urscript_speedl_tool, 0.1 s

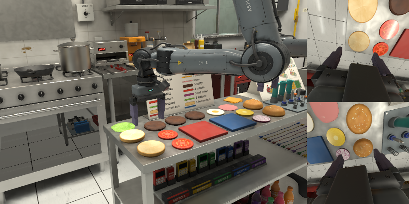R 551 314 1166, 0 100 0, 87 0 50, 94. L -28 314 802, 0 100 0, 87 0 50, 94. Base. Camera 1246, -1 30 95, 100 3 0

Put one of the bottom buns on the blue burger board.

speedl(in_tool([0.000, 0.000, 0.000, 0.00, 0.00, 0.00]), a=5) # right
rq_move(0) # right
speedl(in_tool([-0.001, 0.005, 0.040, 0.00, 0.00, 0.00]), a=5) # left
rq_move(0) # left
set_base([0.000, 0.000, 0.00])
